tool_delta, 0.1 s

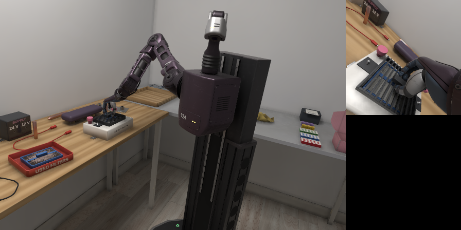R -280 456 1177, -4 100 1, -91 -4 42, 23, tips 12 21 104, 20 57 106, 5 56 106, -8 34 49, -18 34 44. Base. Camera 543, 4 34 94, 99 -11 0

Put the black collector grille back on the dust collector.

R500499501500500500512t501491500i500504500m500504500r500499505l500499503 B500500500
